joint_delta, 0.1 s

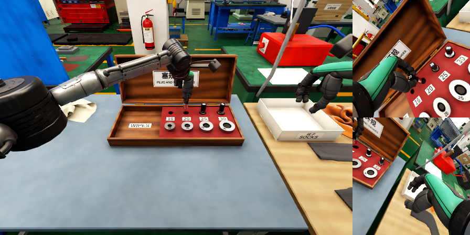R joints 99 85 -76 117 76 -73 35, 491 -356 204, 0 0 -100, 100 -5 0, 32, tips 15 23 124, 24 70 125, 6 70 125, -10 40 66, -21 40 59. L joints 95 11 -84 65 60 -66 44, 658 -39 113, 0 1 -100, -97 24 0, 11, tips 15 -33 124, 23 -58 125, 6 -59 125, -10 -43 56, -22 -42 51. Torso joints 231. Base. Head 0 33. Camera 151 -1 450, 75 0 -66, 0 -100 0

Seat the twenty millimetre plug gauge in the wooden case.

R500501500500501500500499t500500500i500500500m500500500r500500500l500500500 L495493498490494508500489t501480493i498509497m500509496r500500501l501501500 B500500500 E500500
